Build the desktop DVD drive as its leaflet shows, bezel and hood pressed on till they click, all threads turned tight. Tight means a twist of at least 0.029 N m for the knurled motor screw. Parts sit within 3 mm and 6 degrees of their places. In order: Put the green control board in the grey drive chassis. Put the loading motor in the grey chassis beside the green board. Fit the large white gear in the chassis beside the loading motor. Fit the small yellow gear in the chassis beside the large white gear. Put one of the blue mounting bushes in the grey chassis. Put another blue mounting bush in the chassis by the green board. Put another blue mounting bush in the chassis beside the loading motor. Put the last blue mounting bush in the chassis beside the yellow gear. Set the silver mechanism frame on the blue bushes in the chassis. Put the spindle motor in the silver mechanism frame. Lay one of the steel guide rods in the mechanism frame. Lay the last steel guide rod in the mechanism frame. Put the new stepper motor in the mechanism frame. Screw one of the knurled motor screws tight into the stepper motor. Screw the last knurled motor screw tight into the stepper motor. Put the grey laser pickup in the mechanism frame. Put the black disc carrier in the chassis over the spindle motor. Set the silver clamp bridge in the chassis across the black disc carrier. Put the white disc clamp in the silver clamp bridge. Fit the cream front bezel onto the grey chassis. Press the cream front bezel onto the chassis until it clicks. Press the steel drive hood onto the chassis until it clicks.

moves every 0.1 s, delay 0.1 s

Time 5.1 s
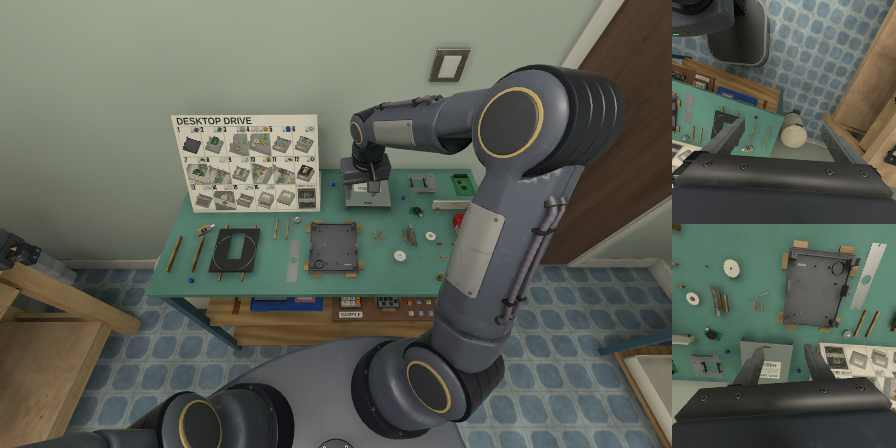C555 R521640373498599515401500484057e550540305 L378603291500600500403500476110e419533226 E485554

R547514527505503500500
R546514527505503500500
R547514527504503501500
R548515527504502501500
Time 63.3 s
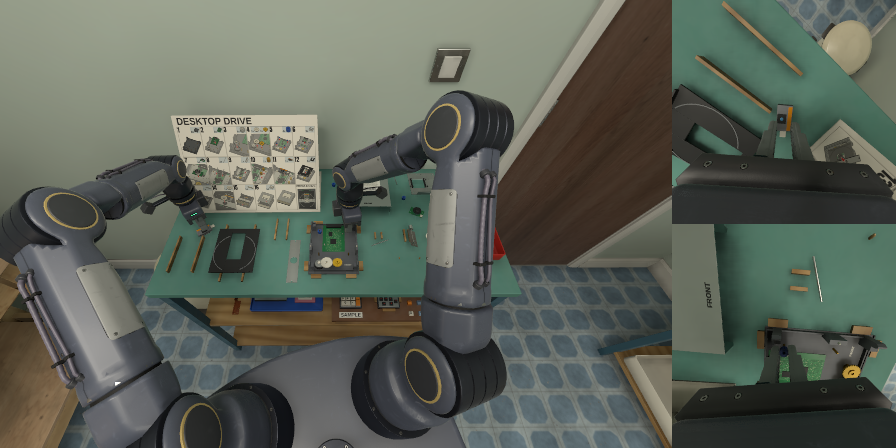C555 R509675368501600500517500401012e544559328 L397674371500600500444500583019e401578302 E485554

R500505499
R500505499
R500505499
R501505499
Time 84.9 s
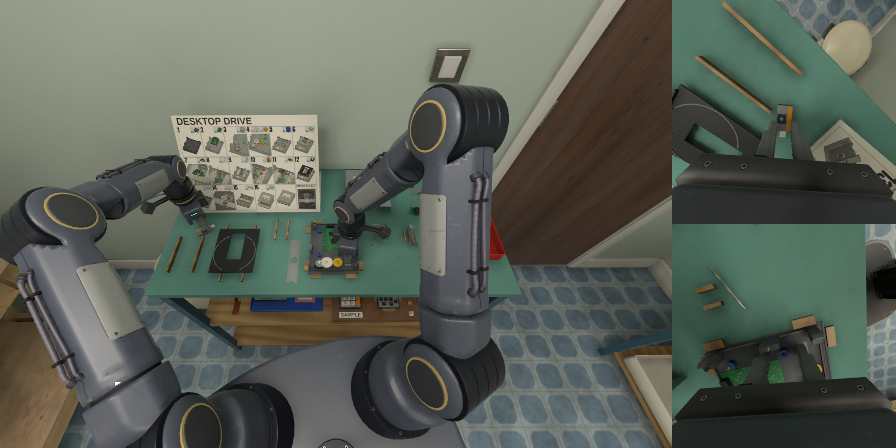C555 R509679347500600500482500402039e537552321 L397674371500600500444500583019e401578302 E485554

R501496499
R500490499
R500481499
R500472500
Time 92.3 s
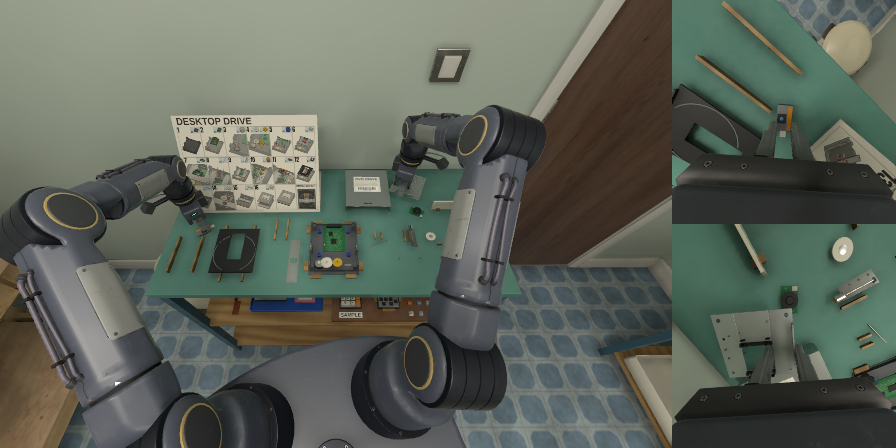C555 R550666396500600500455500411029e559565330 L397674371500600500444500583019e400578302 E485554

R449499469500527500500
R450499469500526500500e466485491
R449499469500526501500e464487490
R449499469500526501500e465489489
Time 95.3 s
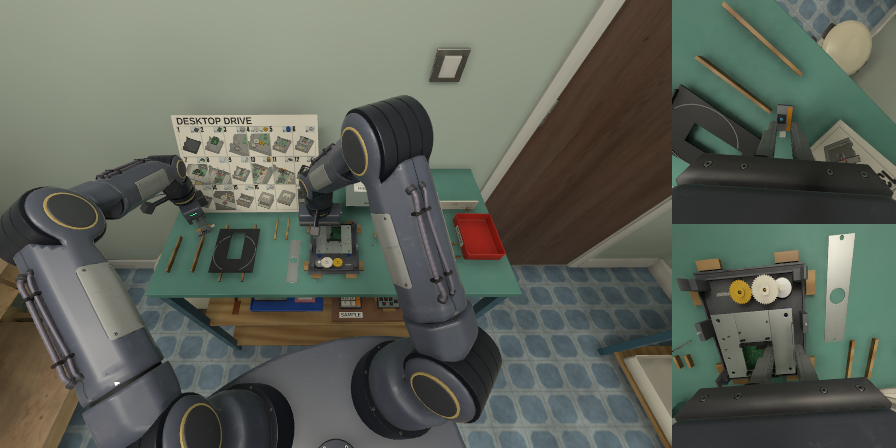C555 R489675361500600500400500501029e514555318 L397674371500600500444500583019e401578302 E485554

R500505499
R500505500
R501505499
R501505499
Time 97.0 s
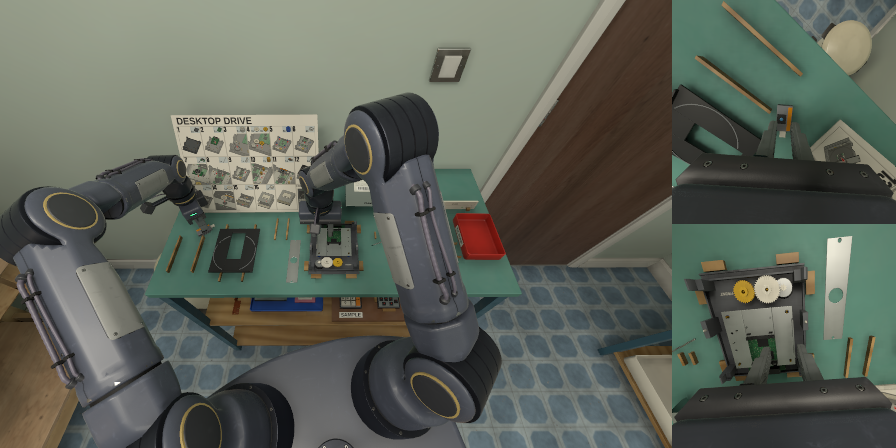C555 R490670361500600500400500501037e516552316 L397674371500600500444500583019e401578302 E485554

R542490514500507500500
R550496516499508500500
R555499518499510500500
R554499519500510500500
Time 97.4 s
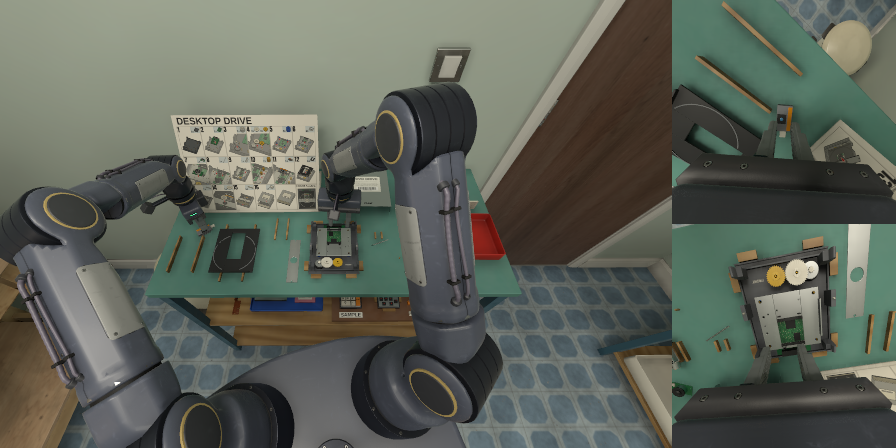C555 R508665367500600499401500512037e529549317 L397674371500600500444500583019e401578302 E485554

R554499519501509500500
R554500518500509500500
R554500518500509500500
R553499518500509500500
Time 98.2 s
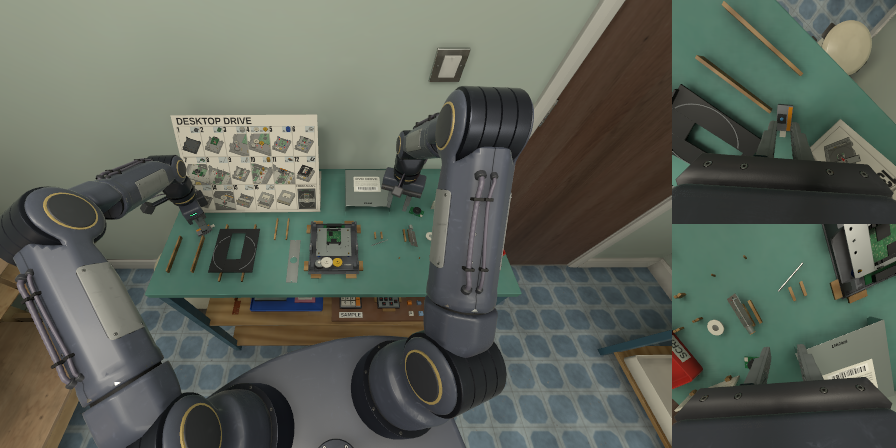C555 R552665383500600499407500537037e549555324 L397674371500600500444500583019e401578302 E485554

R540505514500507500500
R527512509500505500500
R514518504
R505518501
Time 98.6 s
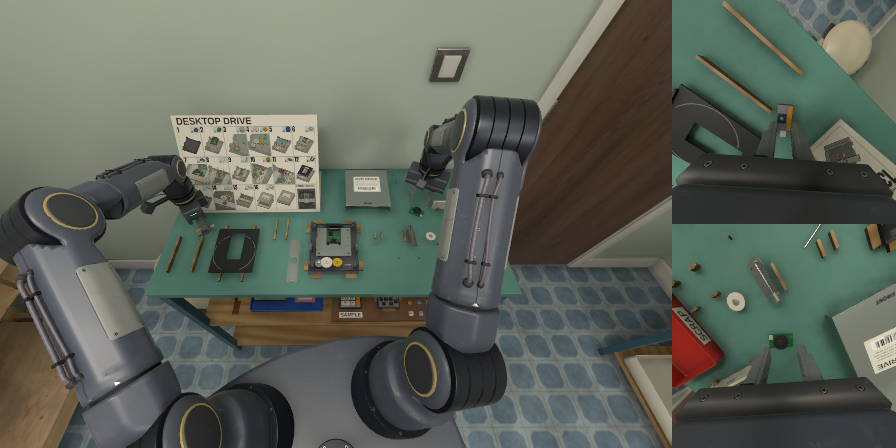C555 R567668388500600499411500546037e554561328 L397674371500600500444500583019e400578302 E485554

R501513499
R500506499
hold
hold
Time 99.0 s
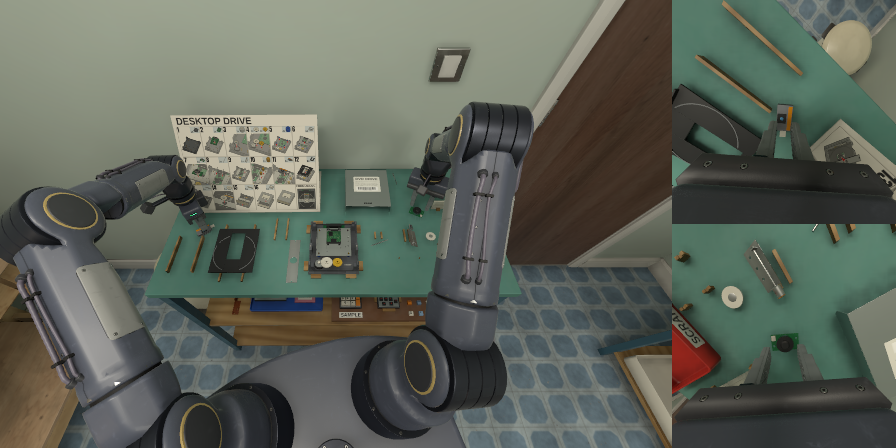C555 R567673388500600500411500546037e554563330 L397674371500600500444500583019e400578302 E485554

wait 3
R499499499
hold
R499499499
hold
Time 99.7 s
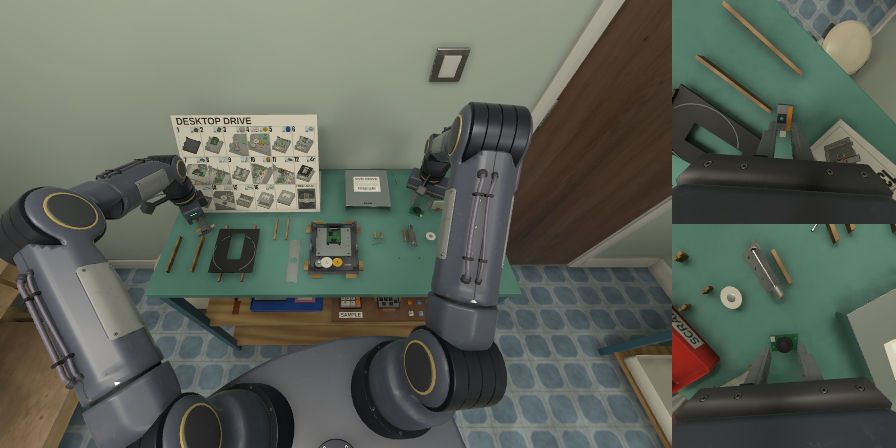C555 R567673388500600500411500546037e554563330 L397674371500600500444500583019e400578302 E485554

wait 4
R500505499500501500500
R499511498
R499512498
R500509499
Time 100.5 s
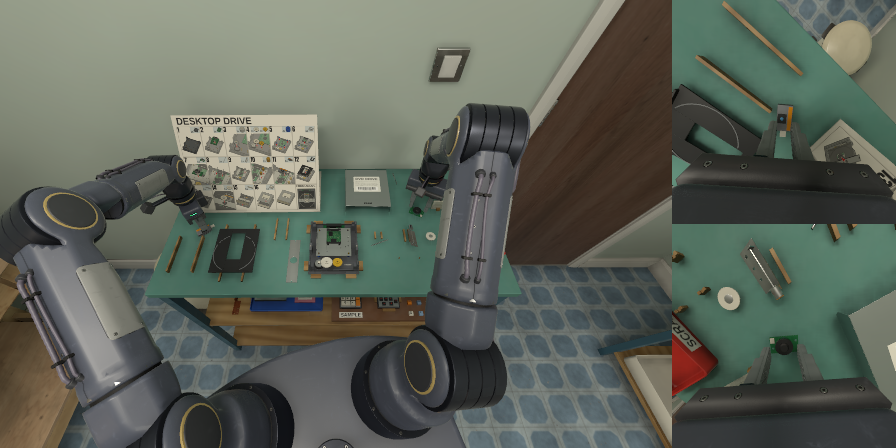C555 R567676388500600500412500547037e554565331 L397674371500600500444500583019e400578302 E485554

R500506499
R500504499
hold
hold
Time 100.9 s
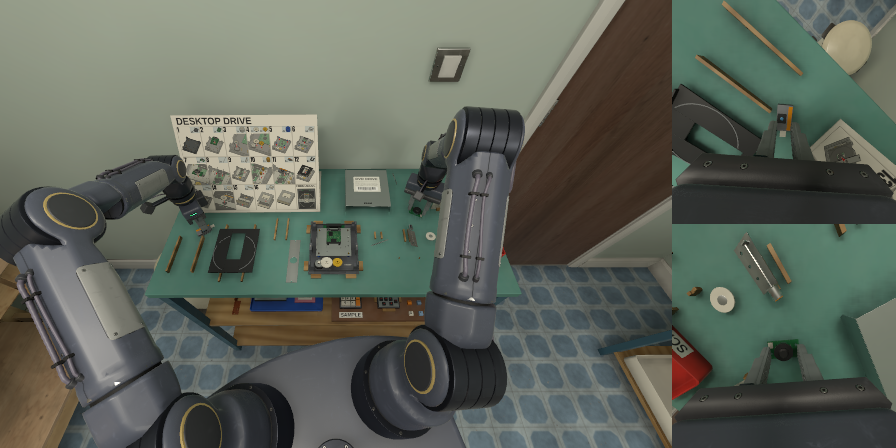C555 R567679388500600500412500547037e554566332 L397674371500600500444500583019e400578302 E485554

hold
R500499499500500500463
hold
hold
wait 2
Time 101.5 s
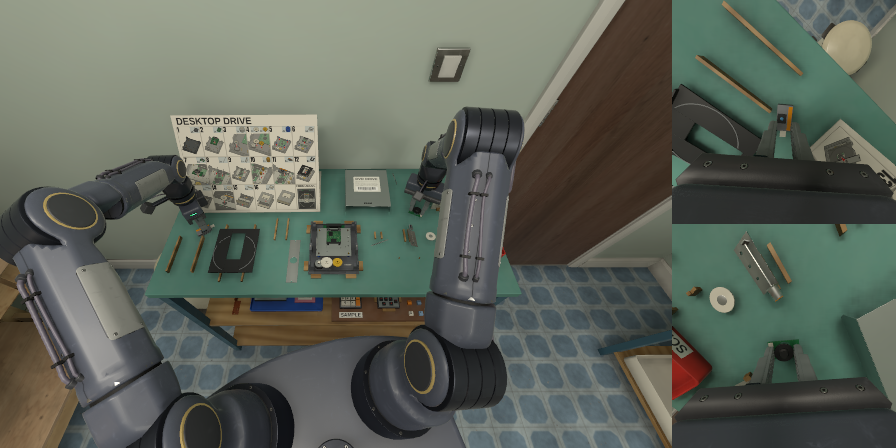C555 R567679388500600500412500547026e554566332 L397674371500600500444500583019e400578302 E485554

hold
R500496499
R500489499
R499481498500498500500
R496476497500495500500
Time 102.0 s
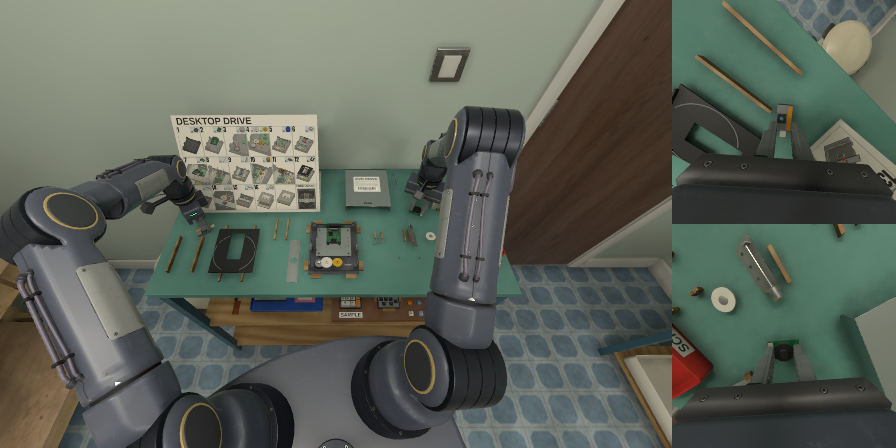C555 R567676388500600500412500547026e554564331 L397674371500600500444500583019e400578302 E485554

R492475495500489500500
R488478492500482500500
R484485490500475500500
R479491488500469500500
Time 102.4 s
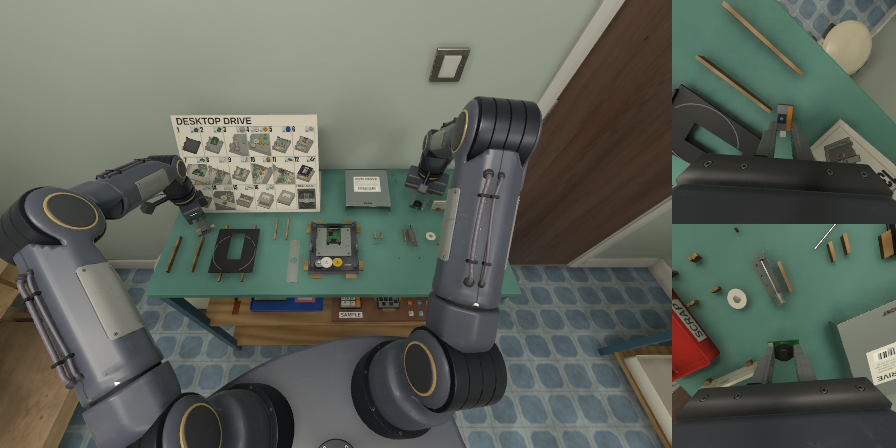C555 R564668386500600500406500533026e554559327 L397674371500600500444500583019e400578302 E485554

R476496486500465500500
R475498485500463500500
R475499486500463500500
R475499486500462500500
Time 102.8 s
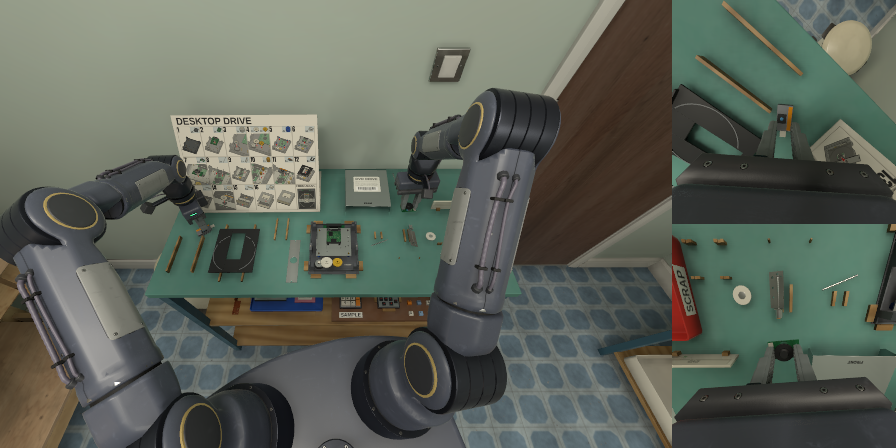C555 R553666380500600500402500479026e554554322 L397674371500600500444500583019e401578302 E485554

R475499485500462500500
R476499485500463500500
R476500485500463500500
R475500485500463500500
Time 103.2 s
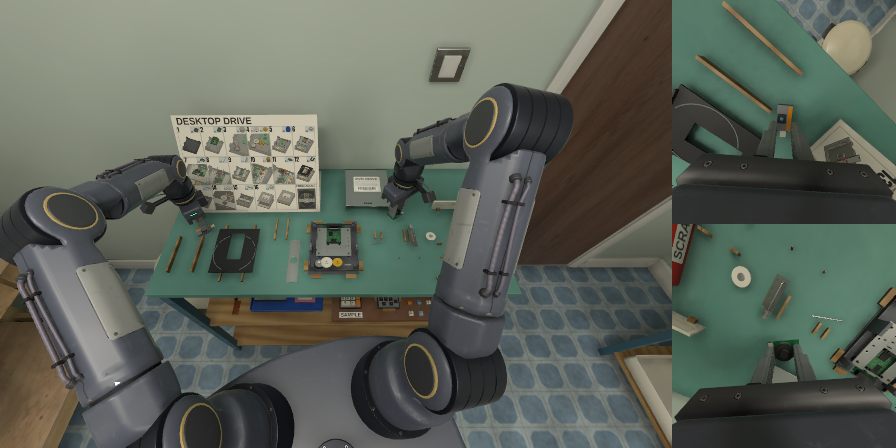C555 R544666376500600500423500436026e555552320 L397674371500600500444500583019e401578302 E485554

R475499486500463500500
R475499486500463500500
R474499485500462501500
R475499485499463501500
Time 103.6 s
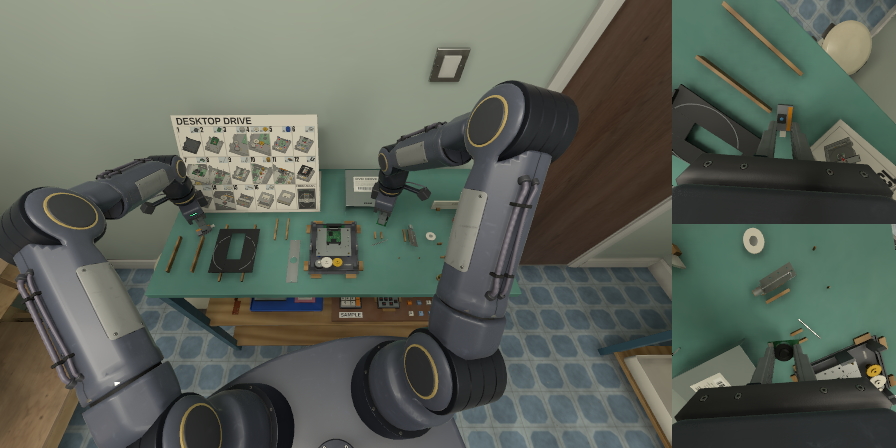C555 R534666370501600500467500406026e554551319 L397674371500600500444500583019e401578302 E485554

R475499485500462500500
R475500485500462500500
R475499485500463500500
R476499486500463500500
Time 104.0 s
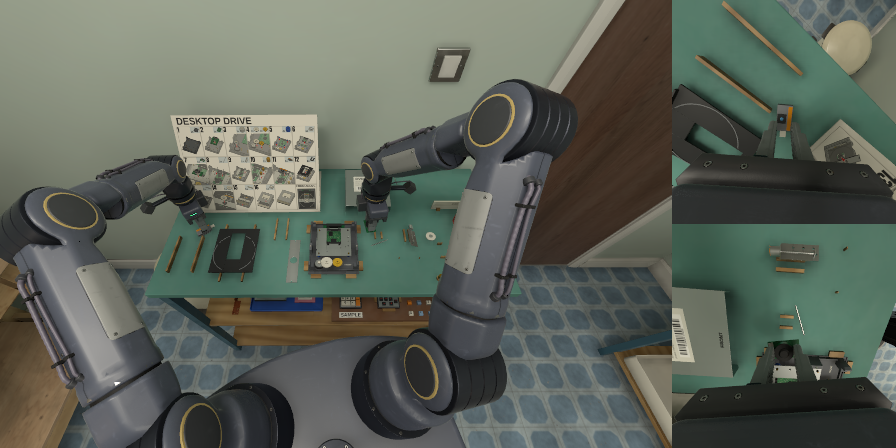C555 R522666364500600500527500404026e554551319 L397674371500600500444500583019e401578302 E485554

R476499486500463500500
R476500485500463500500
R475500485500463500500
R475500485500463501500
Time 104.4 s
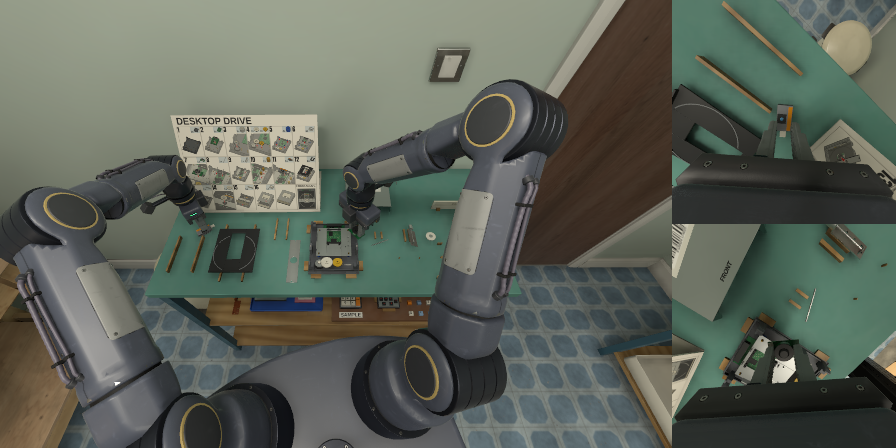C555 R513666359501600500568500427026e553552320 L397674371500600500444500583019e401578302 E485554

R476499486500464501500
R477499487500465500500
R479501487500468500500
R483505489500474500500
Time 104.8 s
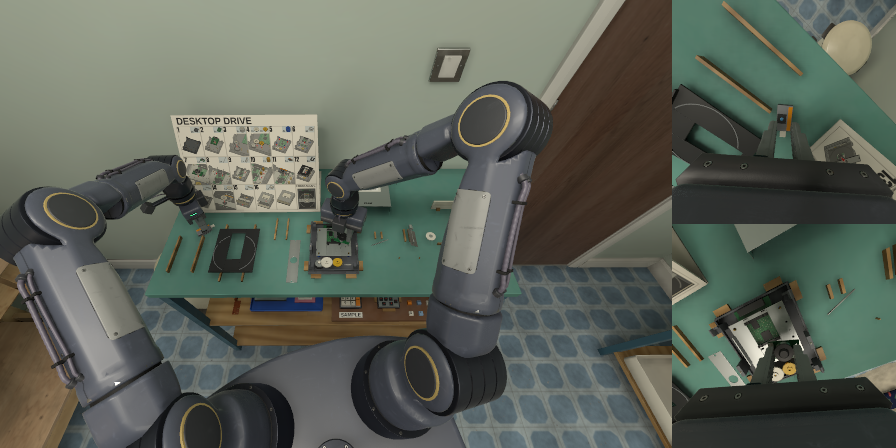C555 R503666354500600500596500471026e551553322 L397674371500600500444500583019e401578302 E485554

R488510492500481500500
R494514496500491500500
R499513499500497500500e492506507
R501508499
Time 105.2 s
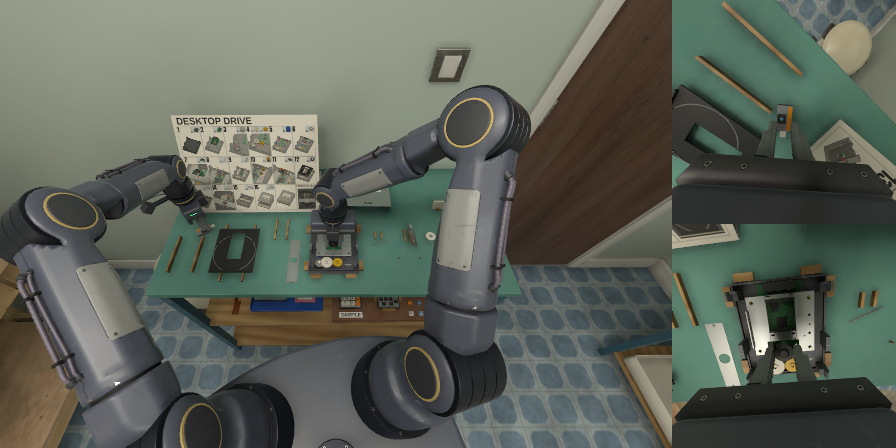C555 R498670351501600500600499499026e548556326 L397674371500600500444500583019e401578302 E485554

hold
hold
hold
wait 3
R501500500
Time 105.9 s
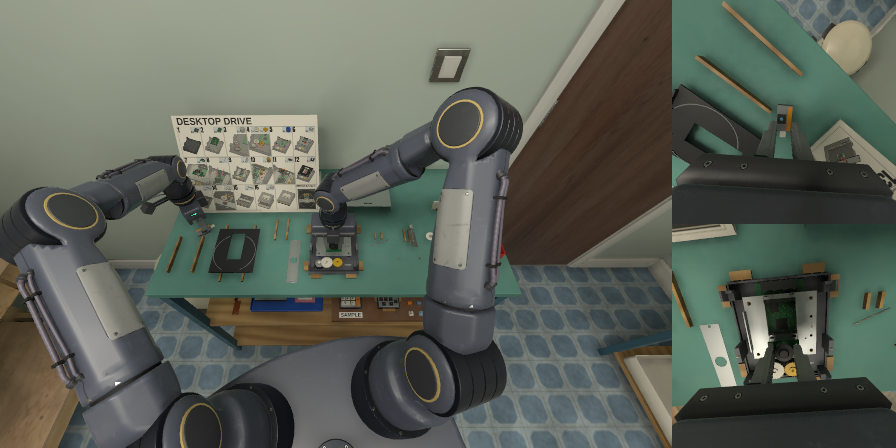C555 R498672351500600500600500499026e546557326 L397674371500600500444500583019e401578302 E485554

hold
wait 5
R500500499501500500500
R500501499502500500500
R500503499
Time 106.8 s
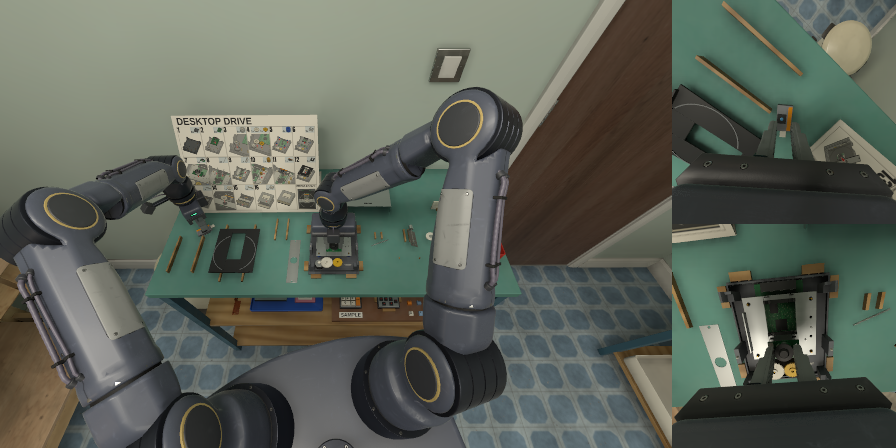C555 R498673351500600501600500499026e546557326 L397674371500600500444500583019e401578302 E485554

R501504499501500500500
R501505499
R501505499
R500504499
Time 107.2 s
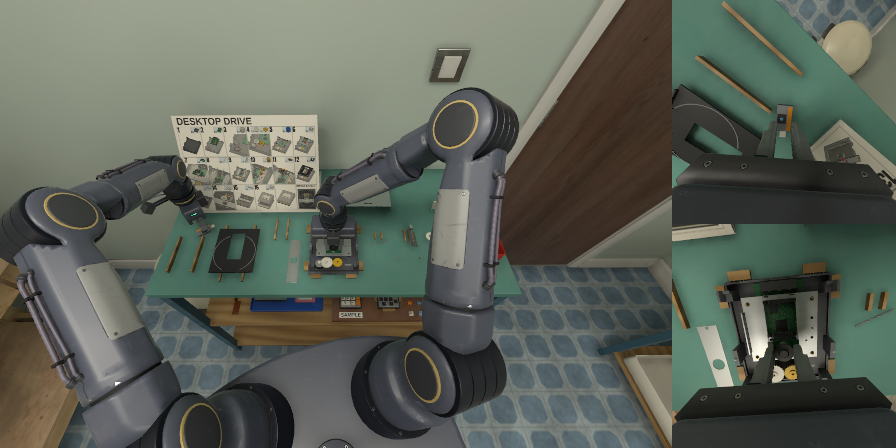C555 R498675351501600502600500499026e545558327 L397674371500600500444500583019e401578302 E485554

hold
hold
hold
R501499500500500500510
R501499500500500500508
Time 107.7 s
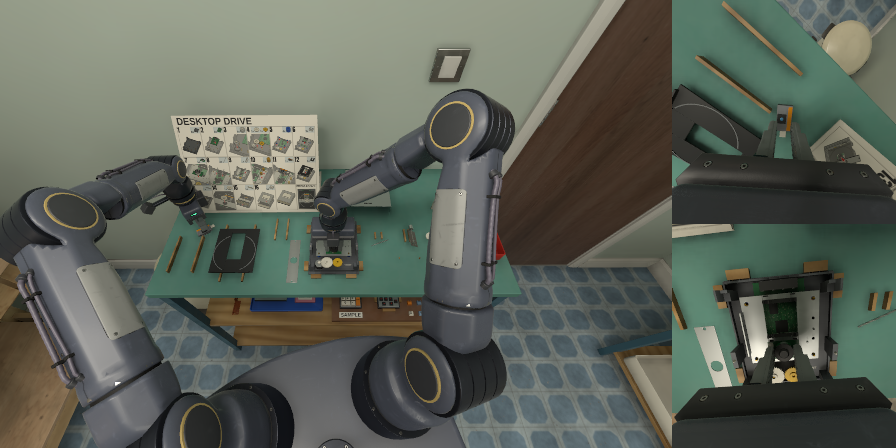C555 R498676351500600502600500499026e545558327 L397674371500600500444500583019e401578302 E485554

hold
hold
hold
hold
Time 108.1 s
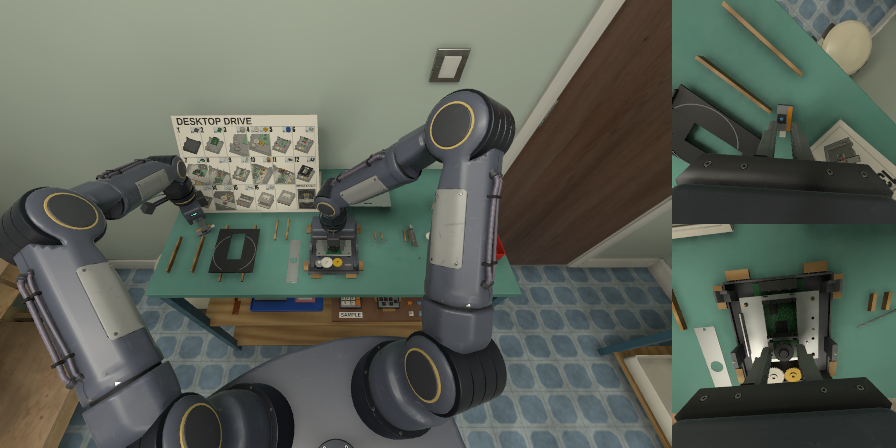C555 R498675351501600502600499499034e545558327 L397674371500600500444500583019e401578302 E485554

R500496499
R500490499
R504485499500503500500
R510483501500510500500
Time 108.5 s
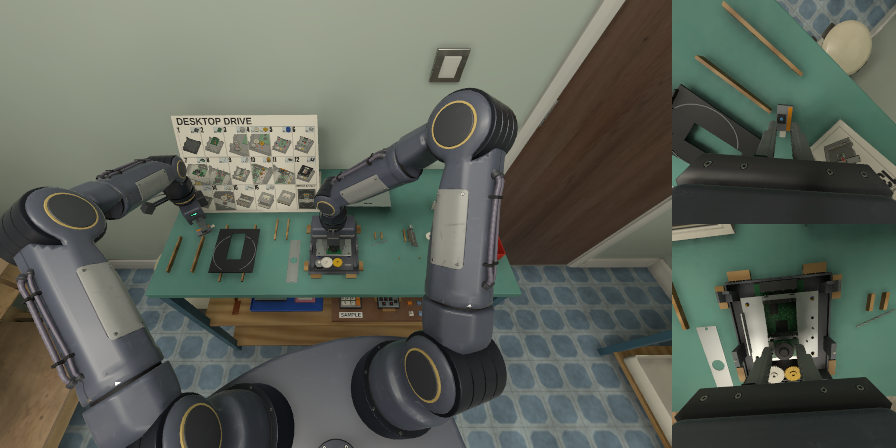C555 R498673351500600502600500499034e546556326 L397674371500600500444500583019e401578302 E485554

R519486503500518500500
R527493504500526500500
R533498505499532501500
R535499506499535501500
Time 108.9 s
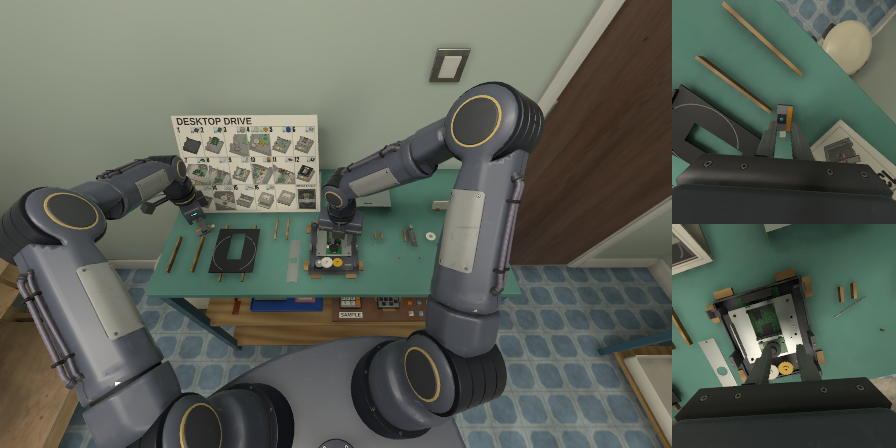C555 R505669352501600502597499476034e550553322 L397674371500600500444500583019e401578302 E485554

R537499507500535500500
R536500507500535500500
R534500506500534500500
R534500506499534500500
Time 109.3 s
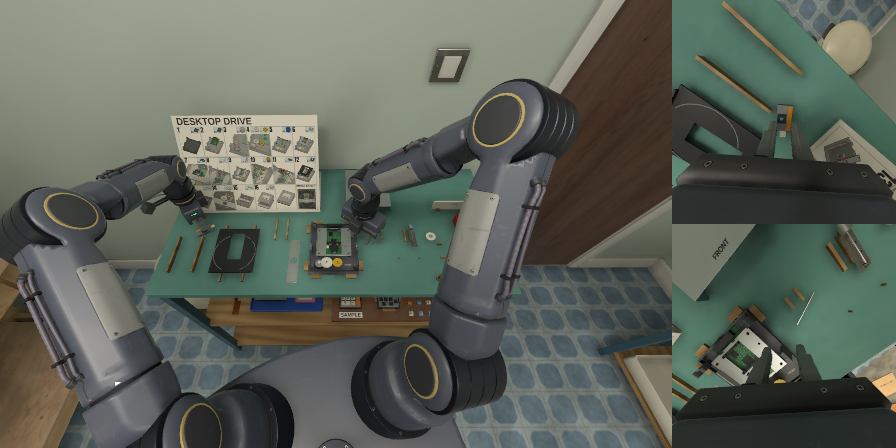C555 R521669355500600501570500428034e556550318 L397674371500600500444500583019e401578302 E485554

R529502505500529501500
R521508503500520501500
R513513501500512500500
R506516501
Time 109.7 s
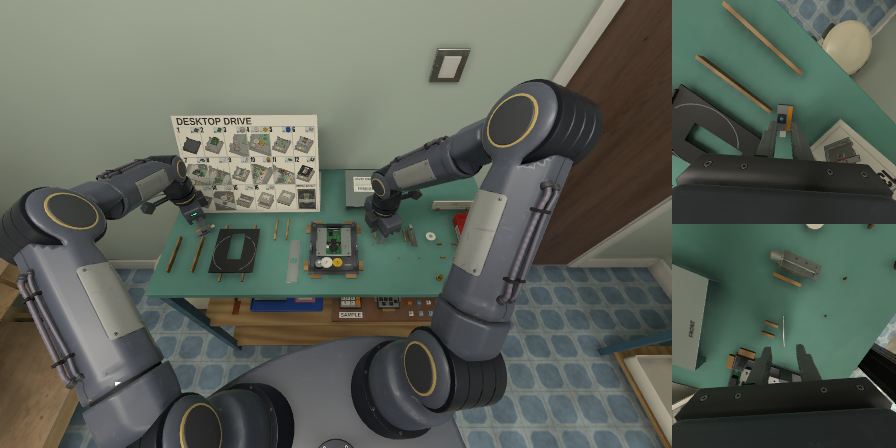C555 R530670357499600500541500409034e559550317 L397674371500600500444500583019e400578302 E485554

R502513500
R500507499500500500500
R500502499
R500500499
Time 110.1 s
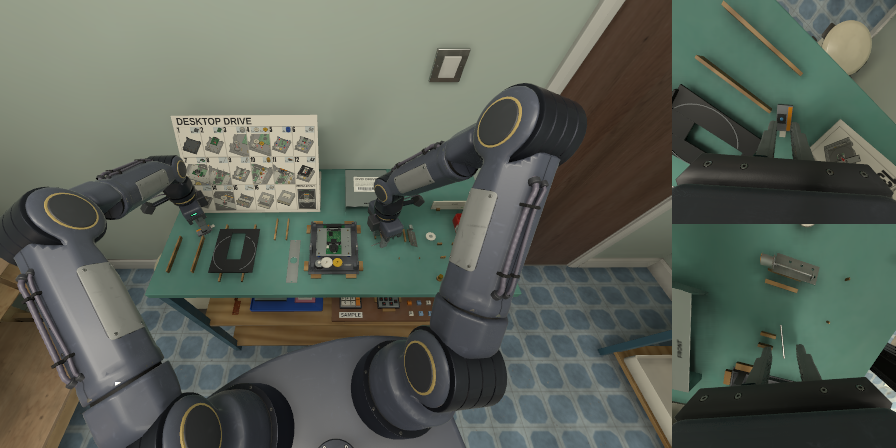C555 R532676357500600500536500407034e558553320 L397674371500600500444500583019e401578302 E485554

hold
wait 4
R500499499501500500478
hold
hold
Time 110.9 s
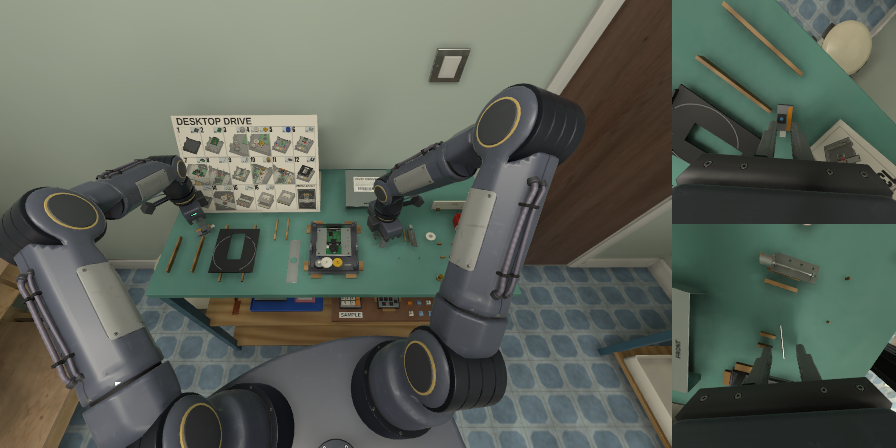C555 R532676357500600500537500407034e558553320 L397674371500600500444500583019e401578302 E485554

hold
hold
hold
hold
hold
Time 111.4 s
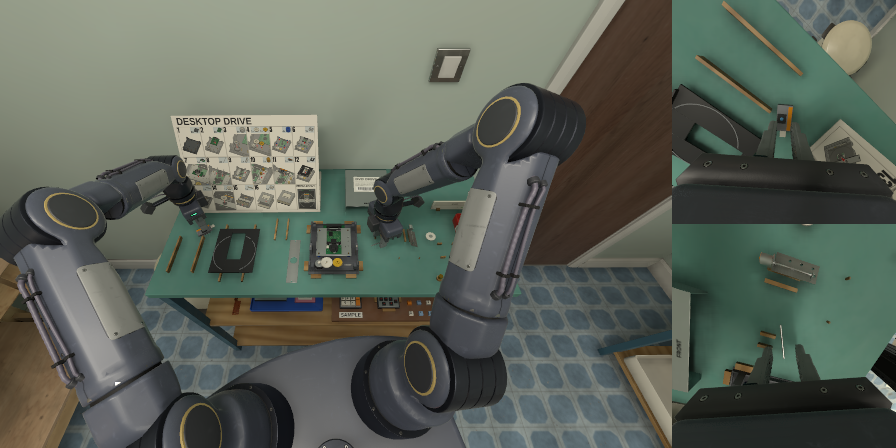C555 R532676357500600500537501407018e558553320 L397674371500600500444500583019e401578302 E485554

hold
hold
R500500499
R499502499
R499504499
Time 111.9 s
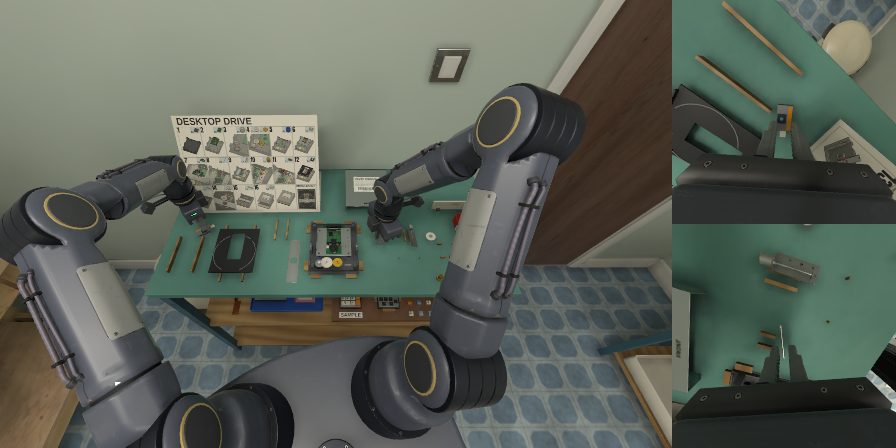C555 R532676357500600500537501407012e558553320 L397674371500600500444500583019e401578302 E485554

R500505499
R500505499
R500505499
R500504499
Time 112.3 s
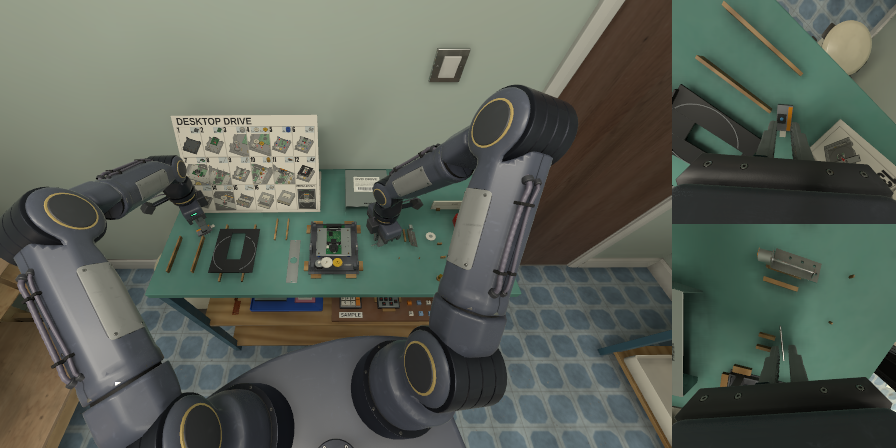C555 R532678357500600500537500407012e557554321 L397674371500600500444500583019e401578302 E485554

R500504499
R500504499
R500504499
R501503499
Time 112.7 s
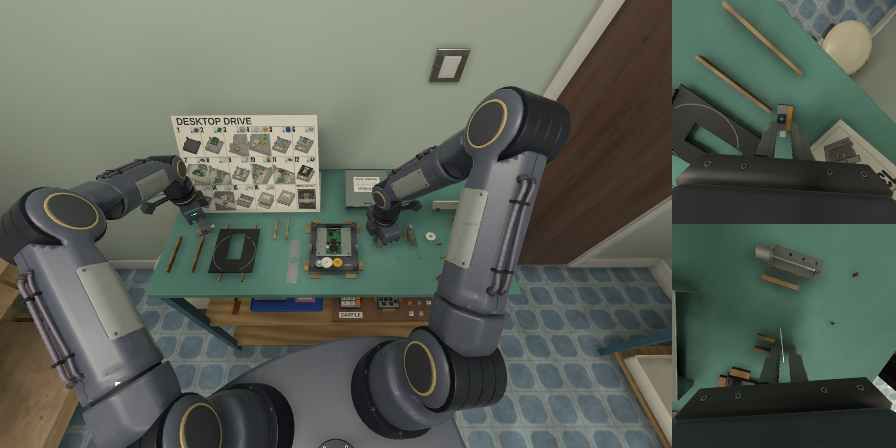C555 R532680357500600500537500407012e557555323 L397674371500600500444500583019e401578302 E485554

R501502499
hold
R500500500
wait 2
R500500499500501500488
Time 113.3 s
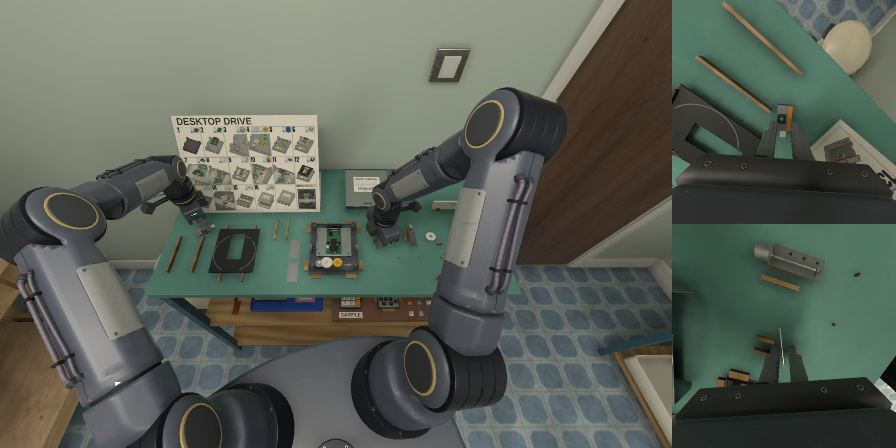C555 R532681357500600500537500407012e556556323 L397674371500600500444500583019e401578302 E485554

hold
hold
hold
hold
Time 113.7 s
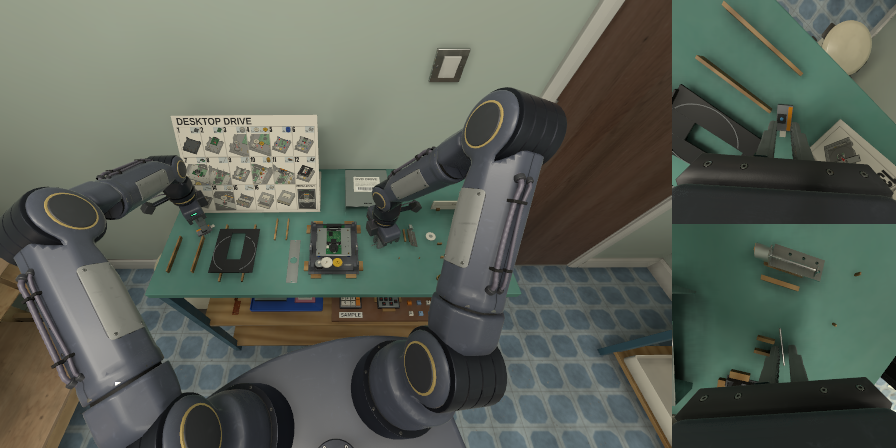C555 R532681357500600500536500407012e556556323 L397674371500600500444500583019e401578302 E485554

hold
R500497499
R500490499500499500500
R498483499500497500500
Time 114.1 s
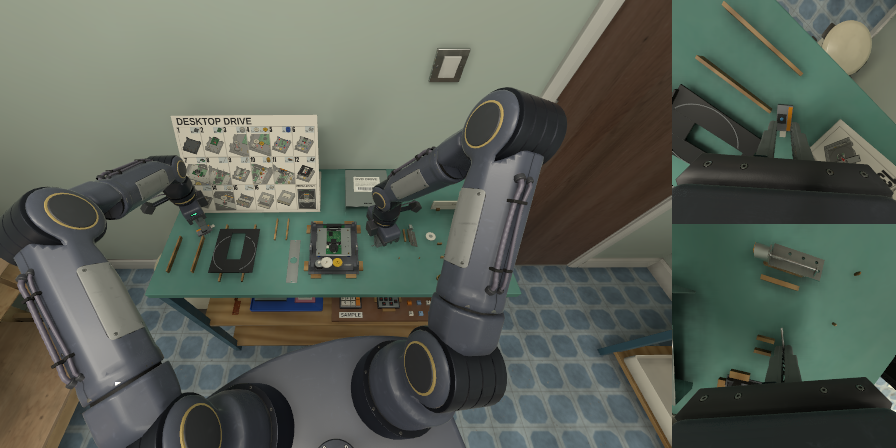C555 R532680357500600500536500407002e557555322 L397674371500600500444500583019e401578302 E485554

R494478499500494500500
R487478500500489500500
R480481501500482500500
R473489502500476500500
